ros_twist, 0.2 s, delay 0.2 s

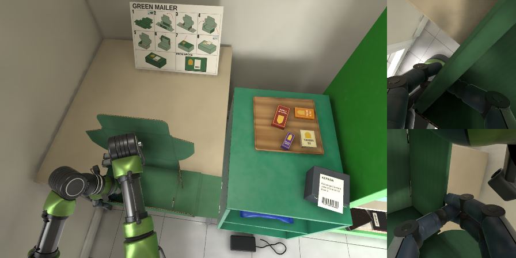R 647 110 95, 2 75 -66, -19 65 74, 0, tips 0 3 139, 12 0 145, -12 -1 145. L 531 98 31, -13 15 -98, 51 -84 -19, 0, tips 0 -5 136, 12 -20 148, -12 -12 146. Base. Camera 391 -256 859, 49 9 -87, 12 -99 -4

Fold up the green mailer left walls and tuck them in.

right_twist: {linear: {x: -0.001, y: -0.002, z: -0.001}, angular: {x: 0.00, y: 0.00, z: 0.00}}
right_gripper: {position: 0.000}
right_thumb: {thumb_x: 0.000, thumb_y: 0.000, thumb_z: 0.000}
right_index: {index_x: 0.000, index_y: 0.000, index_z: 0.000}
right_middle: {middle_x: 0.000, middle_y: 0.000, middle_z: 0.000}
left_twist: {linear: {x: 0.000, y: 0.000, z: 0.000}, angular: {x: 0.00, y: 0.00, z: 0.00}}
left_gripper: {position: 0.000}
left_thumb: {thumb_x: 0.000, thumb_y: 0.020, thumb_z: 0.016}
left_index: {index_x: 0.000, index_y: -0.025, index_z: 0.013}
left_middle: {middle_x: 0.000, middle_y: -0.021, middle_z: 0.013}
cmd_vel: {linear: {x: 0.000, y: 0.000}, angular: {z: 0.00}}
